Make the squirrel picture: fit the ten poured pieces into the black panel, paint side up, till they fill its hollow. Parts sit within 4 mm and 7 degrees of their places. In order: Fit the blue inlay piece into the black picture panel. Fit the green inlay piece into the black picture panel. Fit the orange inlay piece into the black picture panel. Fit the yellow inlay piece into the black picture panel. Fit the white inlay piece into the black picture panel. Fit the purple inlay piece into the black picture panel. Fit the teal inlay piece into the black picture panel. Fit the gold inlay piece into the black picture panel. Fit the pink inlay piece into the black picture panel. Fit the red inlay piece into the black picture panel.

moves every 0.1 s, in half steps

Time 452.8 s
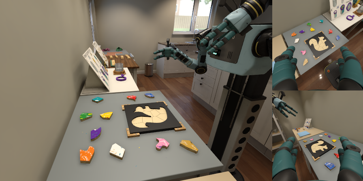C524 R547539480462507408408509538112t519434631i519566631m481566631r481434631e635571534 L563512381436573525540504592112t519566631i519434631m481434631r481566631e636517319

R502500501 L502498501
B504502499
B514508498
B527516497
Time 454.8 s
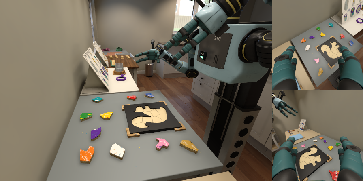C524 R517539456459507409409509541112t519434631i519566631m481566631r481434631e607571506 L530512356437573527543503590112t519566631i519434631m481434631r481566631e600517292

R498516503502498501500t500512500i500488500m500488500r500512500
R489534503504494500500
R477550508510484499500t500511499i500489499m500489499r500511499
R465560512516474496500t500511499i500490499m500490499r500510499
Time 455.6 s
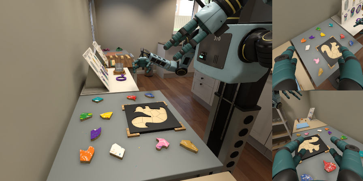C524 R506557459486523404401506516067t519458632i519541632m481541632r481459632e589569516 L529512357437573527543504590112t519566631i519434631m481434631r481566631e600517292

R462558518529460503500t500497499i500504499m500504499r500496499
R473556515529462503500i500506499m500506499r500494499
R486554513528462504500
R499554509527462506500
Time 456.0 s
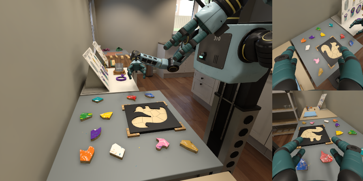C524 R502567461509538408400504492072t519455631i519544631m481544631r481456631e573564520 L529512357437573527543504590112t519566631i519434631m481434631r481566631e600517292

R519554504526460508500
R537552500525460509500
R559552497525460509500
R575550494524460511500e511484520
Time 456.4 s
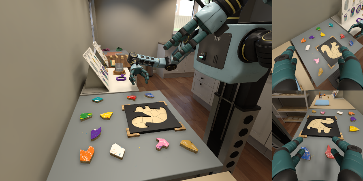C524 R509577462527551419405501469073t519455631i519545631m481545631r481455631e568561521 L529512357437573527543504590112t519566631i519434631m481434631r481566631e600517292

R586550492521462512500e522478531
R583550492517466510500e525480528
R564550493512476507500e522490517
R541546496507486504500
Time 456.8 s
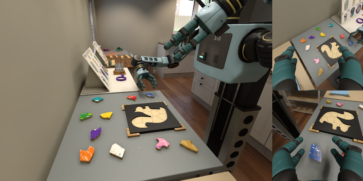C524 R522586461538561430412500452073t519455631i519545631m481545631r481455631e572558526 L530512357437573527543504590112t519566631i519434631m481434631r481566631e600517292

R520530498
hold
hold
R503500499
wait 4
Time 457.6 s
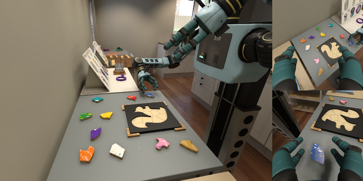C524 R523589460538561431413500451073t519455631i519545631m481545631r481455631e573558526 L529512357437573527543504590112t519566631i519434631m481434631r481566631e600517292

hold
hold
R503498502
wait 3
R502510501500498500500t500507500i500494500m500494500r500506500
R503522502t500513500i500488500m500488500r500512500
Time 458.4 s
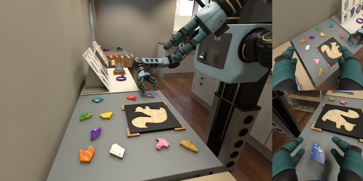C524 R523589461539561431413500451071t519457631i519544631m481544631r481456631e574558526 L529512357437573527543504590112t519566631i519434631m481434631r481566631e600517292

R503532502t500513500i500488500m500488500r500512500
R503532502500498500500t500512500i500488500m500488500r500512500
R501528503t500505500i500494500m500494500r500506500
R501520503t500505500i500495500m500495500r500505500
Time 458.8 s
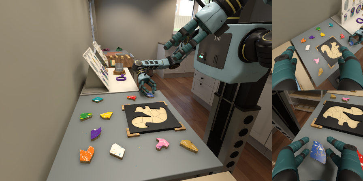C524 R524595461540561431414500450043t519472631i519531631m481531631r481469631e574559525 L529512357437573527543504590112t519566631i519434631m481434631r481566631e600517292

R502512501502500501500t500501500i500498500m500498500r500502500
Rt500507499i500490498m500490498r500510498
Rt500512496i500480494m500480494r500520494
Rt500515495i500477492m500475492r500525492
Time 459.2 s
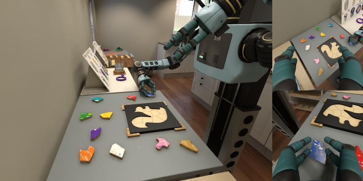C524 R524596461540562432414500450025t519479630i519521629m481528631r481472631e574560524 L529512357437573527543504590112t519566631i519434631m481434631r481566631e600517292

Rt500495501i500505501m500498500r500502500
Ri500513504
Rm500497501
Rm500496500r500504500
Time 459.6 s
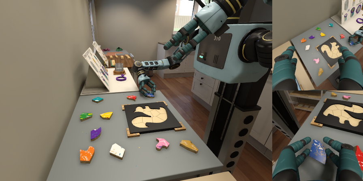C524 R524596461540562432414500450032t519475630i519523630m481529631r481471631e574560524 L529512357437573527543504590112t519566631i519434631m481434631r481566631e600517292

Rt500499501m500495500
R502498501t500498500i500503500m500496499r500503500
R502486501t500499500
R501468498t500499500r500504499
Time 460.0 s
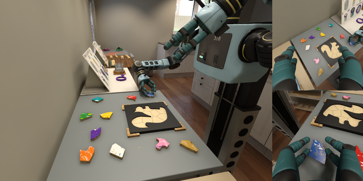C524 R523595461539562432414500450038t519473631i519527631m481528631r481471632e574560525 L529512357437573527543504590112t519566631i519434631m481434631r481566631e600517292

R497446489500506500500
R495434476500516500500m500496499
R488444452500532500500r500505499
R484464431498546499500
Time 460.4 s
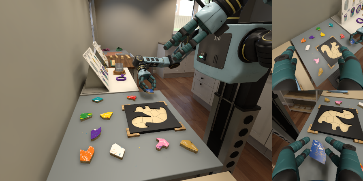C524 R522586456531562428408500460039t519473631i519528631m481528631r481471631e574558526 L529512357437573527543504590112t519566631i519434631m481434631r481566631e600517292

R481484417498556499500m500495499
R478494414497560501500
R476498413497560501500r500505499
R476498413497560501500r500506499
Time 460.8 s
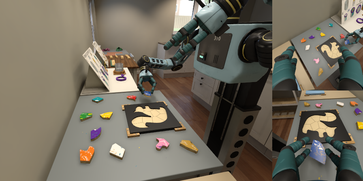C524 R517585441506562422400501493039t519473631i519528631m481528631r481472631e578562523 L529512357437573527543504590112t519566631i519434631m481434631r481566631e600517292

R476498413499560502500
R477498411499560502500m500494499e520542449
R477498411499562502500
R477498411497562501500r500506499
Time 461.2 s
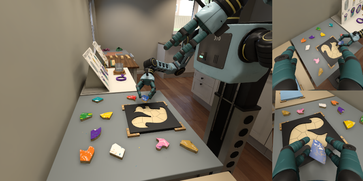C524 R512585426478563425404501528039t519473631i519528631m481528631r481472631e581569515 L529512356437573527543504590112t519566631i519434631m481434631r481566631e600517292

R477498411499562502500
R477496411499560502500r500507499
R477496411499560502500
R477496411499562502500m500493499
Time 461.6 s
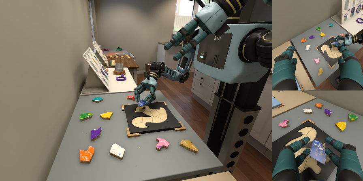C524 R507585411454562437420501560039t519473631i519528631m481528631r481472631e584578497 L529512356437573527543504590112t519566631i519434631m481434631r481566631e600517292

R477498411499562502500
R479500412501560503500
R482504418501556503500
R485510429501550503500m500493498e509494392
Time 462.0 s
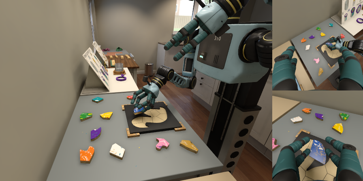C524 R502586396435562457445500583039t519473631i519528631m481528631r481472631e588581472 L529512356437573527543504590112t519566631i519434631m481434631r481566631e600517292

R491520447501536503500e495494437
R495528465499524502500r500508498e488496468
R498524483m500493498
R501514494500506500500
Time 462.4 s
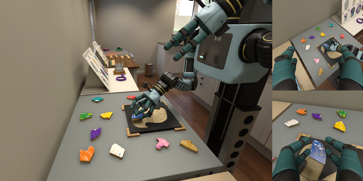C524 R500590390429561466457500590039t519473631i519528631m481528631r481472631e587580464 L529512356437573527543503590112t519566631i519434631m481434631r481566631e600517292

hold
R502500501m500492499
hold
Rm500491499
hold
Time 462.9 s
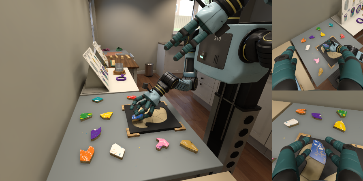C524 R500590390429562467458500591039t519473631i519528631m481528631r481472631e587580463 L529512356437573527543503590112t519566631i519434631m481434631r481566631e600517292

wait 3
R502498504
Rm500491498
hold
R501500503m500490498
Rr500509498
hold
hold
R502502504500498500500
R505506503500494500500
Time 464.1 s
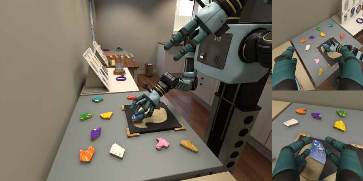C524 R501590390429562467458500591039t519473631i519528631m481528631r481472631e587580464 L529512356437573527543503590112t519566631i519434631m481434631r481566631e600517292

R507508504
R505508503
R503508502
R502508501500498500500m500490498
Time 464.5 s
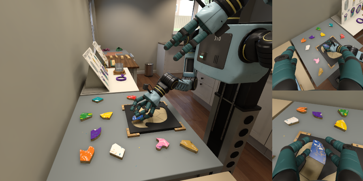C524 R501592391429562465455500590039t519473631i519528631m481528631r481472631e588580465 L529512356437573527543503590112t519566631i519434631m481434631r481566631e600517292

R502508501r500510498
R501508503
R500508504
R499506506
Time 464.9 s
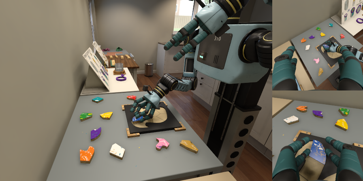C524 R501593391430562465455500589039t519473631i519528631m481528631r481472631e588581466 L529512356437573527543503590112t519566631i519434631m481434631r481566631e600517292

R497504505
hold
Rm500489498
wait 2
R502498504t500494500i500506500m500496498r500504499
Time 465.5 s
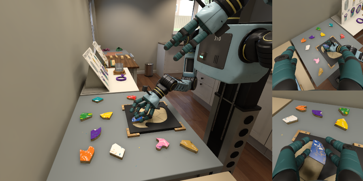C524 R500594391430562465455500589039t519473631i519528631m481528631r481472631e588581466 L529512356437573527543503590112t519566631i519434631m481434631r481566631e600517292

R501496503m500497498r500503499
Rm500498499r500502499
Rm500499499r500501499
Rm500499500r500501500
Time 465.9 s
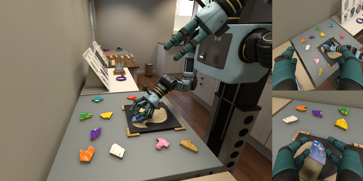C524 R500594391430562465455500589050t519467631i519533631m481529630r481471631e588581466 L529512356437573527543503590112t519566631i519434631m481434631r481566631e600517292

Rm500501500r500500499
Rm500501500r500499500
Rm500502500r500499500
Rm500503500r500498500
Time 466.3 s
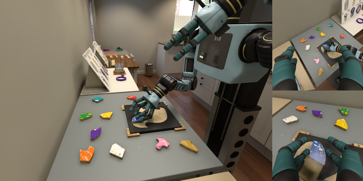C524 R500594391430562465455500589050t519467631i519533631m481530630r481470630e588581466 L529512356437573527543503590112t519566631i519434631m481434631r481566631e600517292

Rr500497500
Rm500503501r500497501
R503496502t500494501i500506501m500507501r500492501
R503478502t500482500i500517500m500519500r500481500
R501458503i500517500m500517500r500483500
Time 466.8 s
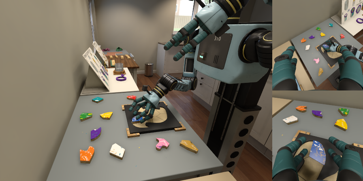C524 R501593391430562465455500589063t519459632i519539631m481539631r481461632e588581466 L529512356437573527543503590112t519566631i519434631m481434631r481566631e600517292

R484444504499498502500i500512500
R463446509499496502500
R428460514498490503500e436496500
R400478517497486505500e416492509
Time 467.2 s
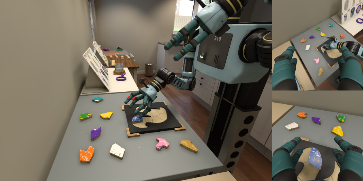C524 R495584392430561463453500588085t519449631i519551631m481550631r481450631e582580464 L530512356437573527543503590112t519566631i519434631m481434631r481566631e600517292

R381490522495484504500e407488518
R376496523495484504500e406480520
R375496525495482504500
R376496523496482507500
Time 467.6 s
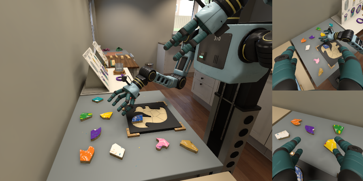C524 R474583395433559455444500583086t519449631i519551631m481551631r481449631e566577467 L529512356437573527543503590112t519566631i519434631m481434631r481566631e600517292

R374498522496482507500
R374498522494484506500
R373498524494484506500
R378500524495484504500
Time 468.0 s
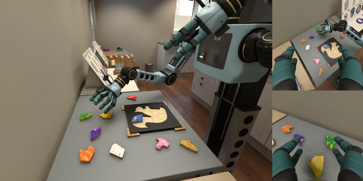C524 R452583398436556446436500577086t519449631i519551631m481551631r481449631e550569468 L529512356437573527543504590112t519566631i519434631m481434631r481566631e600517292

R388506523495484504500
R402514522495486504500
R432526518
R461532512
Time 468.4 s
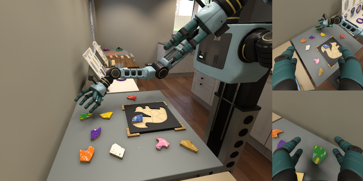C524 R434586401440553440429501571086t519449631i519551631m481551631r481449631e537558467 L529512356437573527543504590112t519566631i519434631m481434631r481566631e601517292

R487526506
R498514503
hold
hold
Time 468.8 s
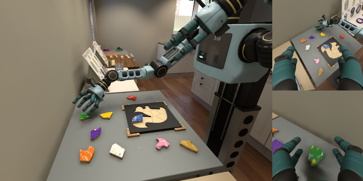C524 R432589401440553440429500571086t519449631i519551631m481551631r481449631e535556466 L529512356437573527543503590112t519566631i519434631m481434631r481566631e601517292

hold
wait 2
R503510502500498500500t500512500i500489500m500488500r500511500
R504522500
R504532500t500512500i500489500m500488500r500511500
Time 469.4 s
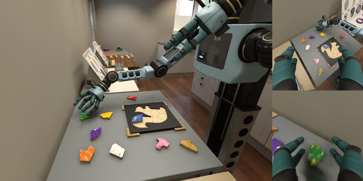C524 R433591401441553439429500570067t519460631i519543631m481541631r481458631e535556466 L529512356437573527543503590112t519566631i519434631m481434631r481566631e601517292

R504532500t500510500i500489500m500489500r500511500
R504528500t500505500i500490500m500495500r500505500
R503520502t500505500i500495500m500495500r500505500
R502512501t500501500m500498500r500502500
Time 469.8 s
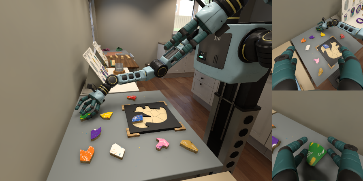C524 R433596401441553439429500570050t519467631i519534631m481534631r481465631e535556464 L529512356437573527543503590112t519566631i519434631m481434631r481566631e600517292

Rt500506499i500493498m500490498r500509498
Rt500511498i500484497m500482497r500518497
Rt500513497i500481495m500479495r500521495
Rt500496501i500504501m500498500r500503500
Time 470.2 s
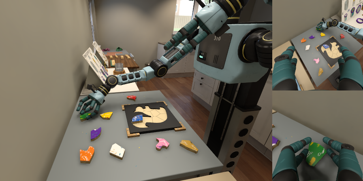C524 R433597401441553439429500570024t519478629i519519628m481533631r481467631e535555464 L529512356437573527543503590112t519566631i519434631m481434631r481566631e601517292

hold
hold
Rr500504500
Rm500496500r500505500
R502496504t500498500i500503500m500498500r500504500
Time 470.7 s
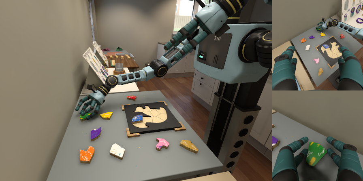C524 R433597401441553439429500570045t519469631i519531631m481534631r481466631e535555464 L529512356437573527543503590112t519566631i519434631m481434631r481566631e600517292

R502482504m500497500
R505466503502498501500r500504500
R516444500502494501500r500505500
R532432497500486500500
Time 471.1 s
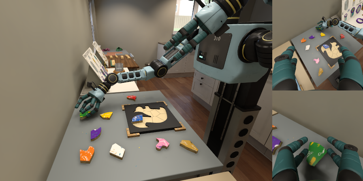C524 R433592401441553439428500569049t519467631i519533631m481534631r481466632e536557465 L529512356437573527543503590112t519566631i519434631m481434631r481566631e600517292

R560442495499470502500r500505499e513524542
R587462493499456502500m500496499
R606482492500446500500m500495499
R612492490498442499500
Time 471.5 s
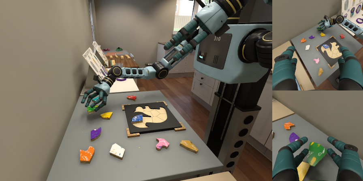C524 R446585399455553429415499553049t519467631i519533631m481535631r481467631e539562473 L529512356437573527543503590112t519566631i519434631m481434631r481566631e600517292

R614498490498440499500
R614500490498440499500
R615498488498440499500m500494499
R614498490498440499500
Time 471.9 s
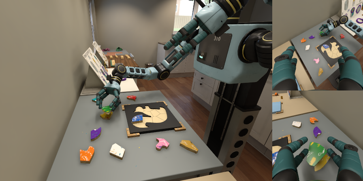C524 R466584397481553418402499522050t519467631i519533631m481534631r481466631e543565479 L529512356437573527543503590112t519566631i519434631m481434631r481566631e600517292

R615498488498440499500m500494500r500505499
R613500489501440498500
R613500489501440498500r500506499
R613500489501440498500
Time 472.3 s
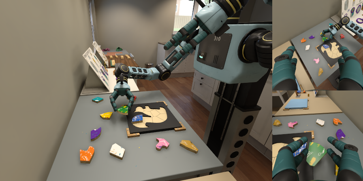C524 R486585394510554416401499488050t519467631i519533631m481534631r481466631e545567480 L529512356437573527543503590112t519566631i519434631m481434631r481566631e600517292

R614498490498440499500m500494499
R615498488498440499500
R615500488498440499500
R613502489499440497500m500493499
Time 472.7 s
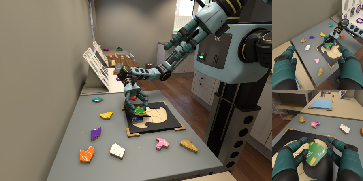C524 R506585392537554424410499456050t519467631i519533631m481534631r481466631e546567479 L529512356437573527543503590112t519566631i519434631m481434631r481566631e600517292

R603506490501444498500r500506500
R591512490501452498500r500507500
R568522493500464500500
R548530497498476499500r500507499
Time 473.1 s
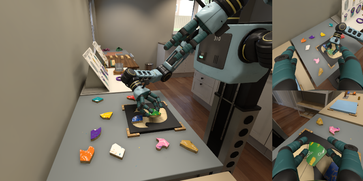C524 R522587390557554438427500432050t519467631i519533631m481534631r481466631e546568476 L529512356437573527543503590112t519566631i519434631m481434631r481566631e600517292

R525524501498486499500
hold
Rr500507499
R502500501m500493499
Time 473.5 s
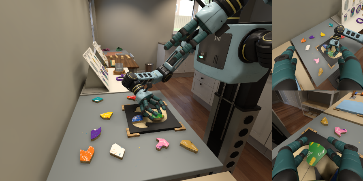C524 R525590390561553441431500428050t519467631i519533631m481534631r481466631e547568475 L529512356437573527543503590112t519566631i519434631m481434631r481566631e600517292

Rr500508499
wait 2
R503502502
R505506503m500492499
R508508502
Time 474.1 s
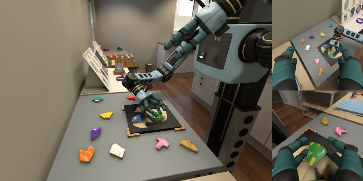C524 R525591390561553441431500428050t519467631i519533631m481534631r481466631e547568475 L529512356437573527543503590112t519566631i519434631m481434631r481566631e600517292

R508510502
R506510501
R503508502
R502506504r500509498
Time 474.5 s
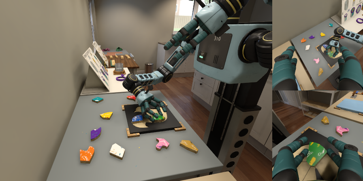C524 R526593390561553441431500428050t519467631i519533631m481534631r481466631e547569475 L529512356437573527543503590112t519566631i519434631m481434631r481566631e600517292

R502506504
R501506503
R502506501
R503504499
